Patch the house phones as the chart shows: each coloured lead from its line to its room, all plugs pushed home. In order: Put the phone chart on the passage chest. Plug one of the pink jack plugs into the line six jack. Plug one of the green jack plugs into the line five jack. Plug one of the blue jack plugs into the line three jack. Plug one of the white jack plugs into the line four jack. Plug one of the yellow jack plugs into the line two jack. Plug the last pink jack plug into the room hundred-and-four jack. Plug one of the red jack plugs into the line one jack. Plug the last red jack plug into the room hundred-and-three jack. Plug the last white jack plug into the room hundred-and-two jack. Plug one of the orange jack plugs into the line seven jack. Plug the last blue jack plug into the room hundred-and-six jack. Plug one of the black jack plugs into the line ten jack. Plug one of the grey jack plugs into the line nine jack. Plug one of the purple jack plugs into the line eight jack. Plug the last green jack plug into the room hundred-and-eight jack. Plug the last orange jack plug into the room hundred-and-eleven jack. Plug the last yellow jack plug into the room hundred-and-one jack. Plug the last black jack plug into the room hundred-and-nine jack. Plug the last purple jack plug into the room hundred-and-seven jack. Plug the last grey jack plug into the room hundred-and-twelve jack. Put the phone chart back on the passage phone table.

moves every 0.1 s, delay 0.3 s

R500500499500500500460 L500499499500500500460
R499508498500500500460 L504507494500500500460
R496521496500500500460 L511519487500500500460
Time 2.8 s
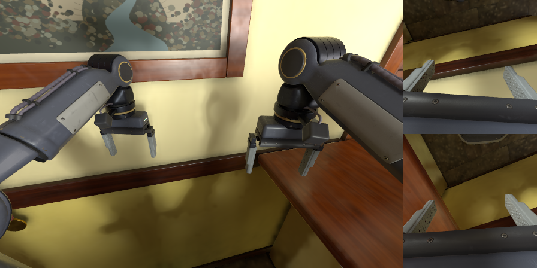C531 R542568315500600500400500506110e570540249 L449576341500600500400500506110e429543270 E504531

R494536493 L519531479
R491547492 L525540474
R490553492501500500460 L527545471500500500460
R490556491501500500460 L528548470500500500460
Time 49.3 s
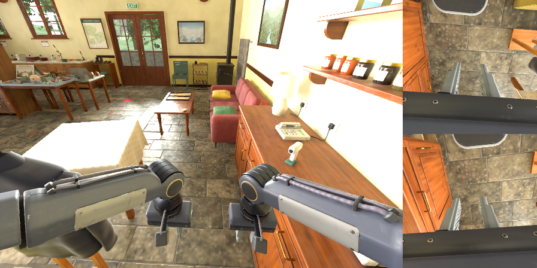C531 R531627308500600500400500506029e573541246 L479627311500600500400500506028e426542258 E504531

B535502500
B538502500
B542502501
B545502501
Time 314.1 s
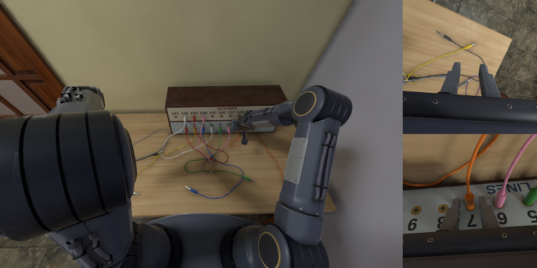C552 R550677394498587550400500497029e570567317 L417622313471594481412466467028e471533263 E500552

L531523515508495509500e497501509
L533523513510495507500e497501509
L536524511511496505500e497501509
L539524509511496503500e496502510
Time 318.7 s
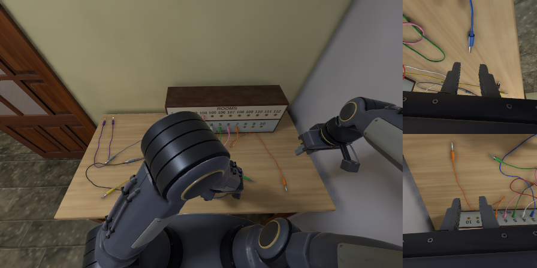C552 R586616316498598521400500492029e568532235 L496667308456587523453500412028e494546273 E500552

R515477468495499500500
R508487482
R503494492498500500500
R500499498
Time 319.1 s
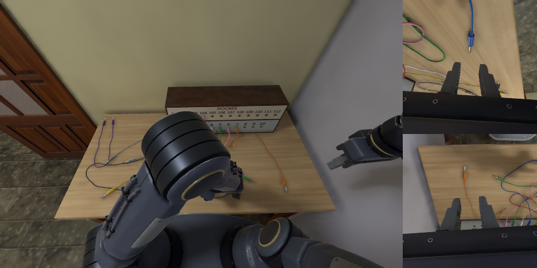C552 R595602298499599513401500490029e557533224 L496667308456587523453500412028e494546274 E500552

hold
hold
hold
hold
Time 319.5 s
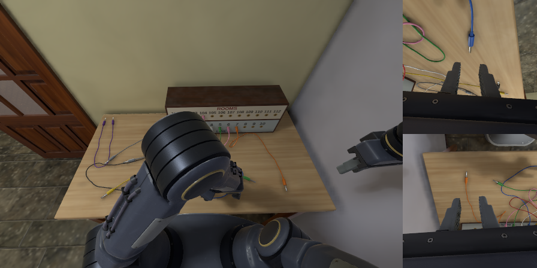C552 R596600295498599511401499489029e556534223 L496667308456587523453500412028e494546273 E500552

R498499500
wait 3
L495511502
L491523504
L487534506500499500500
L487537506
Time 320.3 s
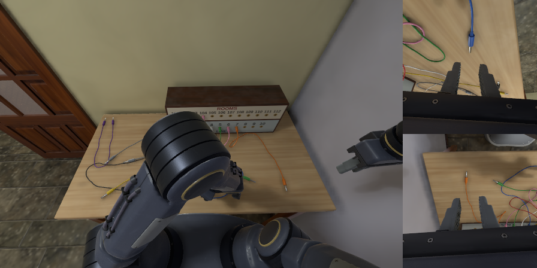C552 R596600295498599511401499490029e556534223 L496667308456587523453500412028e494546273 E500552

L490534504
L494527502
L497522501e513518507
L498519500
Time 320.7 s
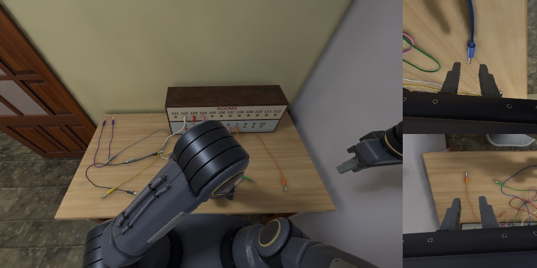C552 R596600295498599511401499490029e556533223 L491681310455587523454500411028e502554277 E500552

L499512499
hold
hold
hold
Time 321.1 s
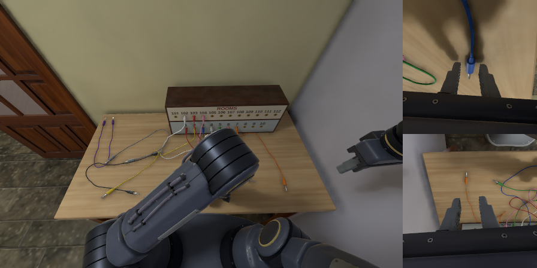C552 R596600295498599511401499490029e556534223 L490690311456587523454500411028e510563280 E500552

L499500500500500500471
hold
hold
hold
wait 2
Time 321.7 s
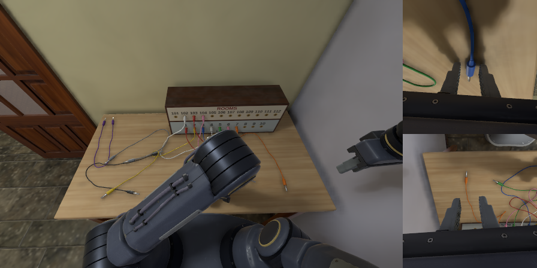C552 R596600295498599511401499490029e556534223 L490691311456587523454500411028e510564280 E500552

hold
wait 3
L500485499
L500471500
L503462505500503499500
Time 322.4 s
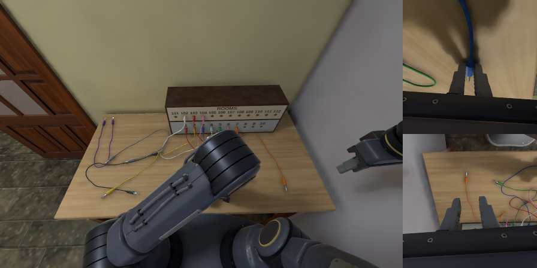C552 R596600295498599511401499490029e556534223 L490691311456587523454500411012e510564280 E500552

L506461513500506500500
L515465529500514500500
L523471544500521500500
L528476552501524500500e482494516
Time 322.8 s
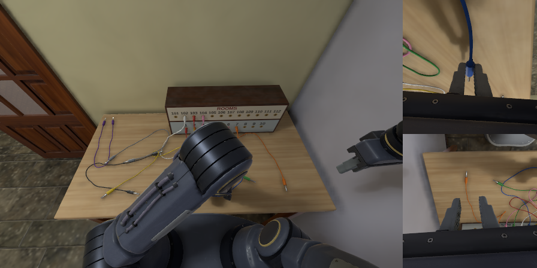C552 R596600295498599511401499490029e556534223 L491681312457587524452500412012e503555279 E500552

L530477554501525500500e483497518
L531477556501527500500
L530478554500527500500
L530478553501526500500
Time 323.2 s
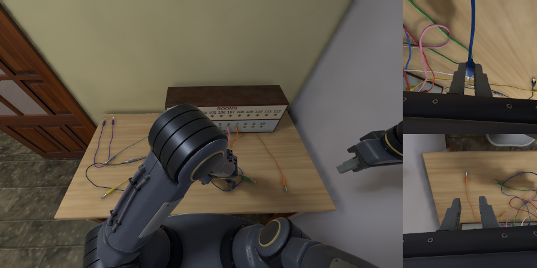C552 R596600295498599511401499490029e556534223 L499669327464587533432500427012e493549282 E500552

L531477553501526499500
L531477552501526499500
L528479550500525499500
L523486546500521500500
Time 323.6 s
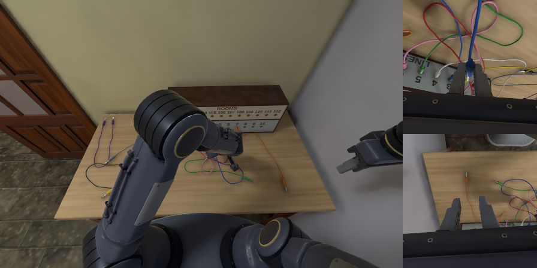C552 R596600295498599511401499490029e556534223 L512659350478587545410499457012e486549290 E500552

L515494540500514500500
L508503531501507499500
L502507523501503499500
L499506513
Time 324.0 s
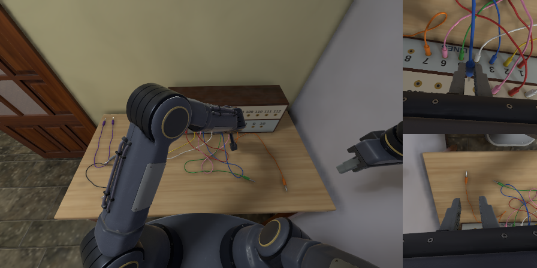C552 R596600295498599511401499490029e556534223 L524651373496587549400500492012e479556303 E500552

hold
hold
hold
hold
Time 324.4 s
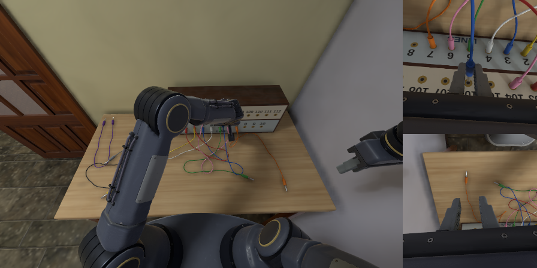C552 R596600295498599511401499490029e556534222 L525654382498587550400500497012e479559307 E500552

L500500502
L500501505
L499501507
L499500507
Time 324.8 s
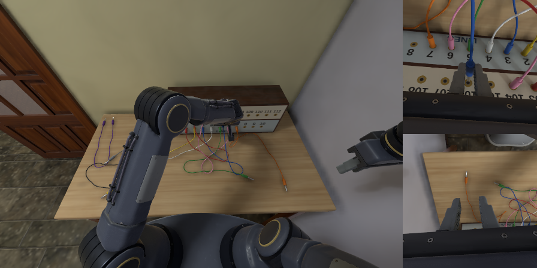C552 R596600295498599511401499490029e556534222 L525654382499587550400500497012e479559307 E500552

L499498506
L499499504
L499499504
L499499504
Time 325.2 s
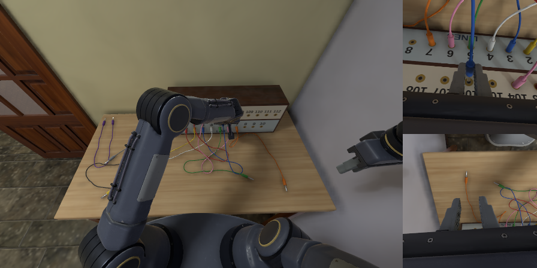C552 R596600295498599511401499490029e556534222 L526654385498587550400500497012e479561309 E500552

hold
L500499500
hold
hold
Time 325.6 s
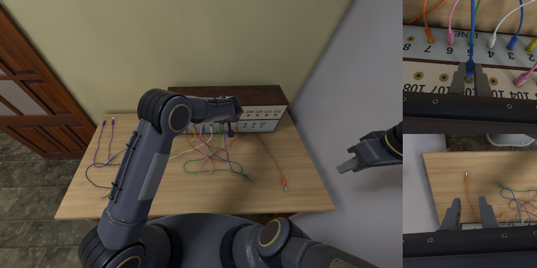C552 R596600295498599510401499490029e556533223 L525654387498587550400500496012e479563310 E500552

hold
L499499503
L499499507
L499499510
L499499513
L499499515
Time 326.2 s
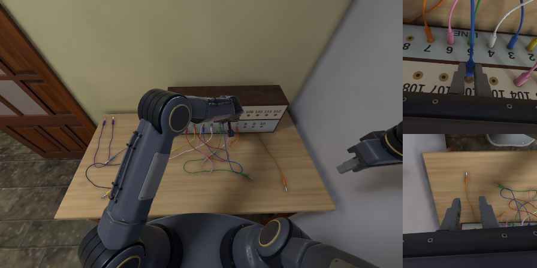C552 R596600295498599511401499490029e556534223 L526654388498587550400500496012e479564311 E500552

L499499514
L499499517
L499498518
L500498517
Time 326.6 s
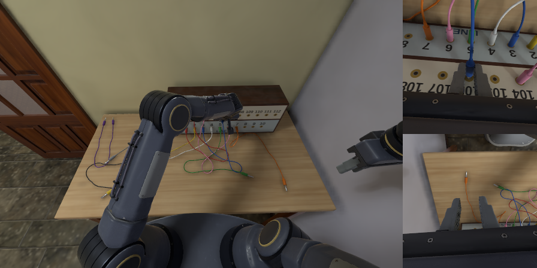C552 R596600295498599511401500490029e556534223 L526654391498588548400500496013e479566313 E500552

L500498513
hold
hold
hold
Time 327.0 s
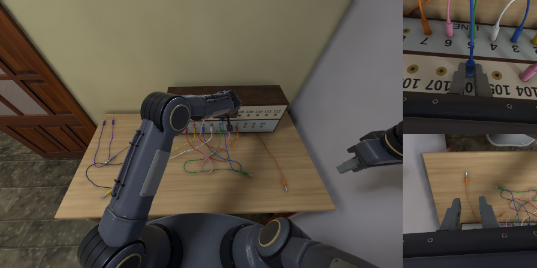C552 R596600295498599511401500490029e556534223 L525654394498588548400500496013e479568315 E500552

hold
L500498506
L499498503
L499498501
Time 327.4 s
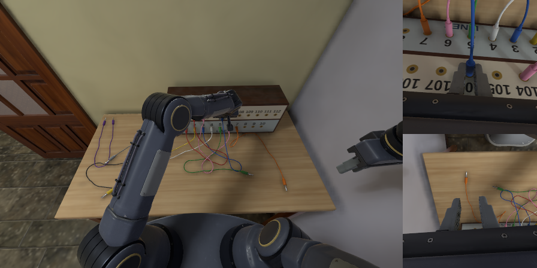C552 R596600295498599511401500490029e556534223 L525654394498588548400499496012e479568315 E500552

L499499500502500499516
hold
hold
hold
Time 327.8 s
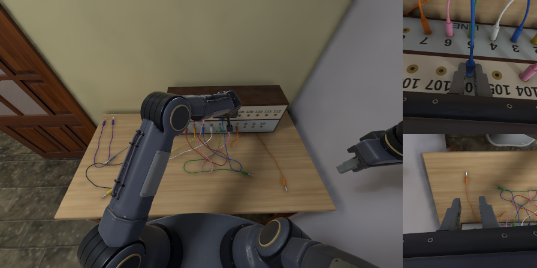C552 R596600295498599511401499490029e556533223 L525654393498587549400500496012e478567314 E500552

L499499499
hold
hold
hold
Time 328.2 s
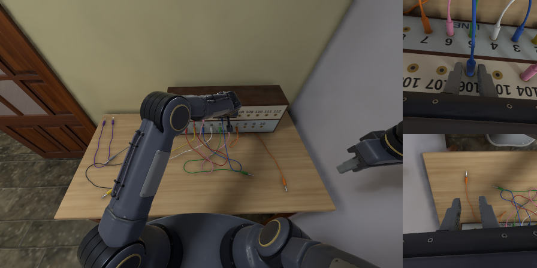C552 R596600295498599510401499490029e556533223 L525654394499587549400501496029e478567313 E500552

hold
L497489490e494491496
L494479480
L486473472499500500500
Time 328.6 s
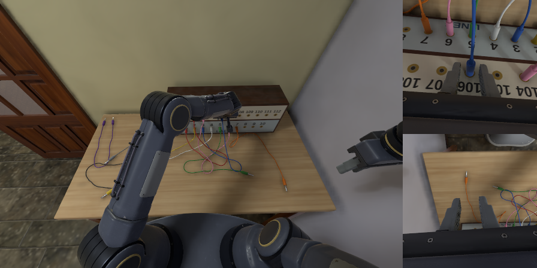C552 R596600295498599511401499490029e556534222 L525654393499587550400501496028e478566313 E500552

L475475467497501501500
L460477463496501500500
L450479461495501500500
L445479460494500500500
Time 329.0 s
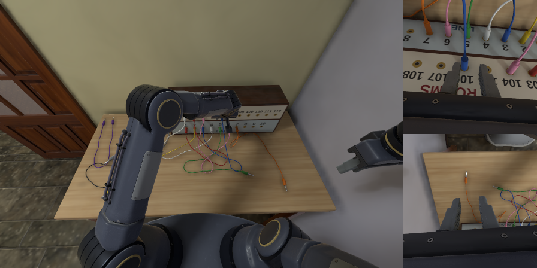C552 R596600295498599511401499490029e555534222 L521646385499587549400500496028e474559309 E500552

L443479458494501500500
L444480458494501500500
L443480458494501500500
L444479459494500501500
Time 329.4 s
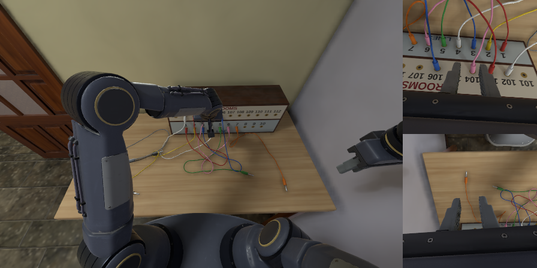C552 R596600295498599510401499490029e556534223 L499636367500590543400501498028e453542294 E500552

L444479459494500501500
L444479459494501500500
L443479458494501500500
L443479457494501500500
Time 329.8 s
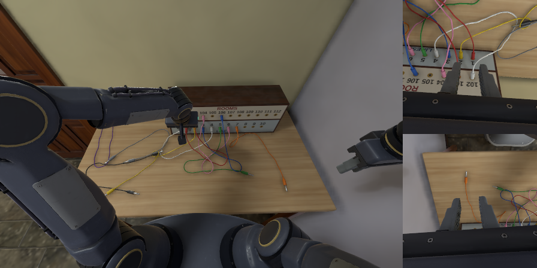C552 R596600295498599510401499490029e556533223 L480629353500593537400500499028e438536281 E500552

L445480458494501501500
L445480459493501501500
L443479458493501501500
L443478459494501500500
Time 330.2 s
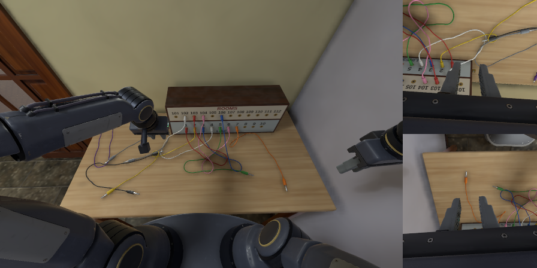C552 R596600295498599511401499490029e556533223 L457620336501595530400501501028e423533258 E500552

L445479459494501500500
L444479459494501501500
L445479460494501501500
L445479460494500501500
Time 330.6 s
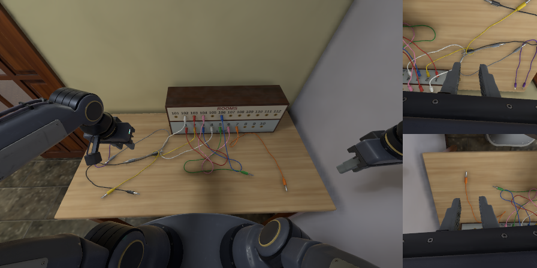C552 R596600295498599511401499490029e556533223 L431611317501598521400501502028e417538229 E500552

L448480462494500501500
L458484469495501501500
L469488478496501500500
L483493488
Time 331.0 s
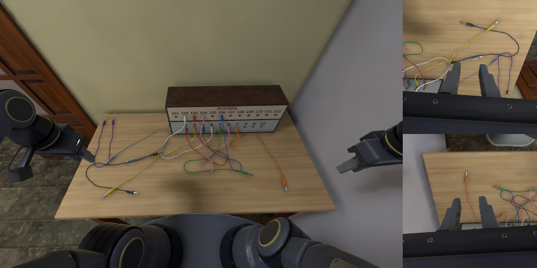C552 R596600295498599511401500490029e556533223 L410603301501599514400500503028e419542215 E500552

hold
hold
hold
hold
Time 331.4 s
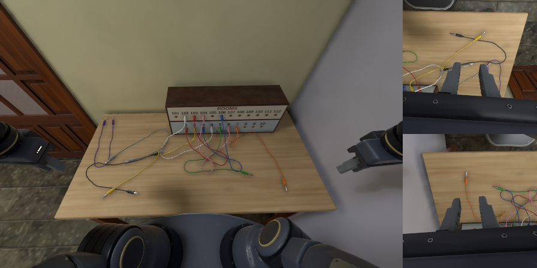C552 R596600295498599511401500490029e556533223 L402600295501599511400501504028e420543213 E500552

hold
L500500501
hold
L501499501
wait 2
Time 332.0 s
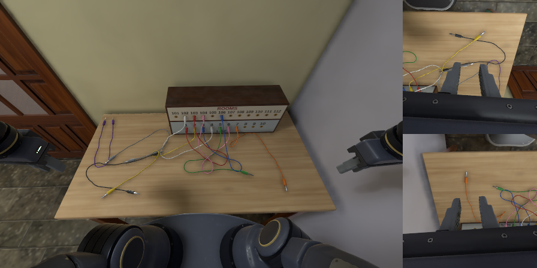C552 R596600295498599511401500490029e556534223 L402600295501599510400501504028e420543213 E500552

B500501500
B500508500
B501521500
B502537500
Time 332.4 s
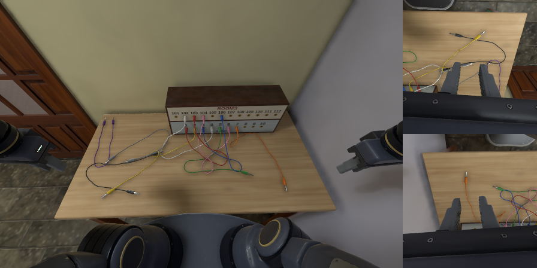C552 R596600295498599511401500490029e556534223 L402600295501599510400500504028e420543213 E500552

R495498500500500499500 B502549500
B503558501
B503562501
B503558501
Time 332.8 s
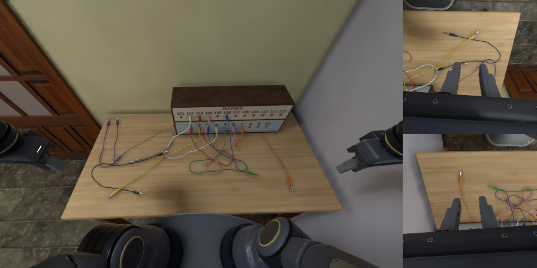C552 R596600295498599511401499489029e557534223 L401599295501599510400500504028e421543213 E500552

B502553500
B502541500
B501526500
R504501500 B500512500
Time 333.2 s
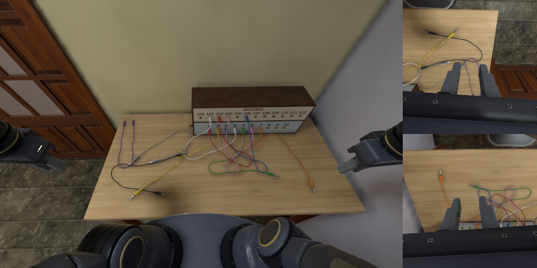C552 R597600295499599511401500490029e557534223 L402600295501599510400501504028e420543213 E500552

hold
hold
hold
hold
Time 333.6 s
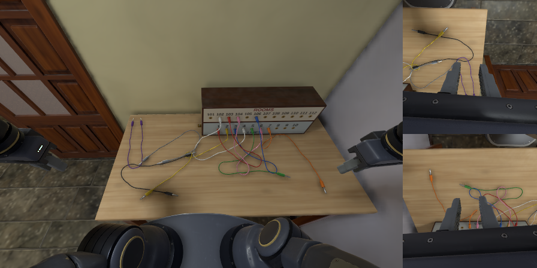C552 R597600295499599511401500490029e557533223 L403600295501599510400501504028e421543213 E500552

hold
hold
hold
Re505502497
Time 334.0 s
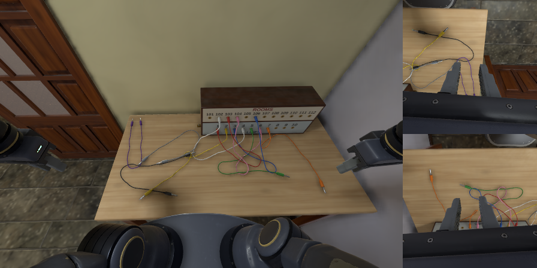C552 R596600295499599511401500490029e556534223 L402600295501599510400501504028e420543213 E500552

Re513504492
Re518506489
Re520507489
Re520508489
Re520508490
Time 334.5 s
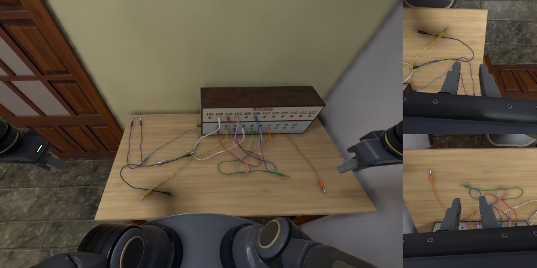C552 R596600295499599511401500490029e558534221 L402600295501599510400501504028e420543213 E500552

Re521509491
Re522510491
Re522510492
Re523511493
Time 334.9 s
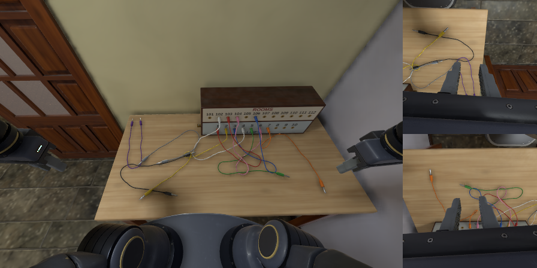C552 R596600295499599511401500490029e569538216 L402600295501599510400501504028e420543213 E500552

Re523512493
Re523512494
Re524513495
Re525515496
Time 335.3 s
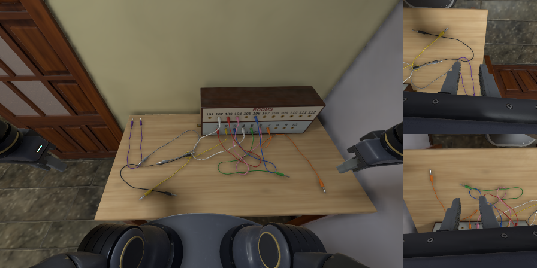C552 R596600295499599511401500489029e576542214 L402599295501599510400501504028e420543213 E500552

Re526516497
Re527517499
Re527518500
Re527519502
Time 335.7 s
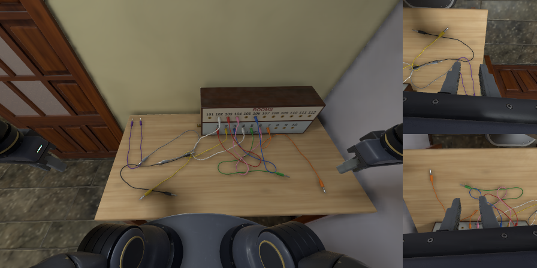C552 R596600295499599511401500490029e588549212 L402599295501599510400501504028e420543213 E500552

R499499500e528520504
Re529522506
Re529523508
Re529524510
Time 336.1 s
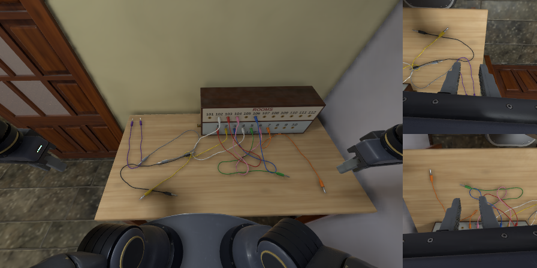C552 R596600295499599511401500490029e596554212 L402599295501599510400501504028e420543213 E500552

Re528525512
R495502501500501500500e526524514
R483508502501503500500e516514512
R467514504501506500500e504500507
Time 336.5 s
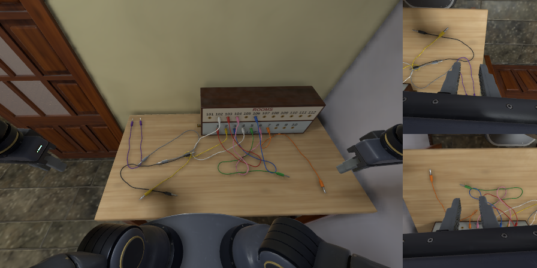C552 R596600295499599511401500490029e608564215 L402599295501599510400501504028e420543213 E500552

R452520506502511500500e494487506
R442523507503514500500e488478509
R439523507504517500500e484471514
R437522508505520500500e478464520
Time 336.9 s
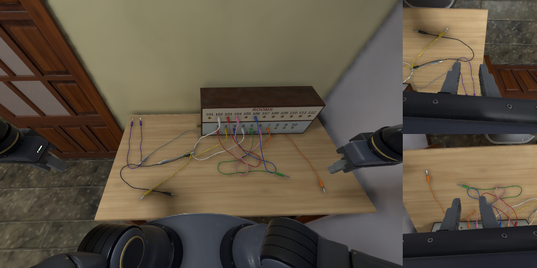C552 R590603296499599512400500494029e615570219 L402600295501599510400500504028e419543213 E500552

R436520508506523500500e471458527
R436518508506525500500e463455535
R436516508506528499500e453454543
R437515508506530498500
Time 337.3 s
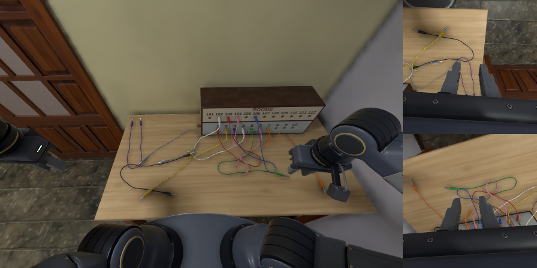C552 R563613299505598517402501522029e605553229 L402599295501599510400500504028e419543213 E500552

R437514507506531498500
R436514507506531497500
R437514506505531496500
R436514506504532496500e411489541
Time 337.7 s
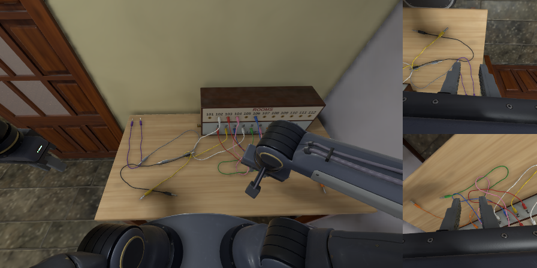C552 R541619302515597521416501554029e590539242 L402599295501599510400500504028e420543213 E500552

R437514505504532495500
R437516505504531495500
R440521504502528495500
R442527504501526495500
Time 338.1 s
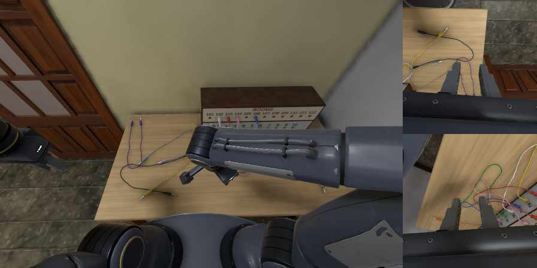C552 R512625305532593517453501588029e547530265 L402600295501599510400500504028e420543213 E500552

R443534504501523496500
R447538504501519497500
R449544504500515498500
R453548504500512498500
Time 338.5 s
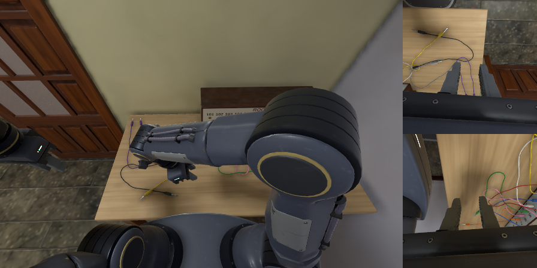C552 R487635306545589504491500600029e515540274 L402600295501599510400500504028e420543213 E500552

R456551503499510499500
R461548503500508499500e458551507
R470538503500505500500e468543503
R481525502500503500500
